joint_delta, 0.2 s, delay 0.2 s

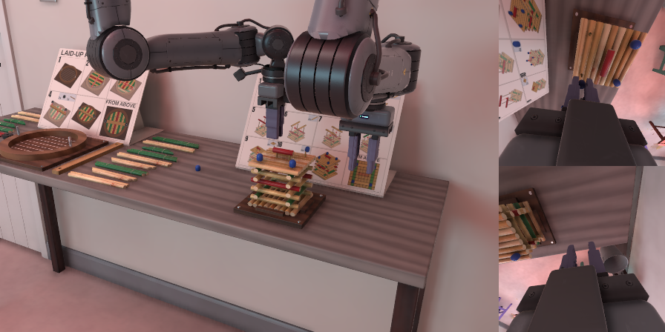R joints -28 -2 5 118 -48 -89 42, 247 -211 157, 0 0 -100, 0 -100 0, 26. L joints -5 -2 -27 98 -38 -97 -25, 326 19 168, 0 0 -100, -100 0 0, 13. Torso joints 650. Base. Camera -629 -400 501, 83 42 -38, 46 -89 1

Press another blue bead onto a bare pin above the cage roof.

L504506495490502512504487 B500500500
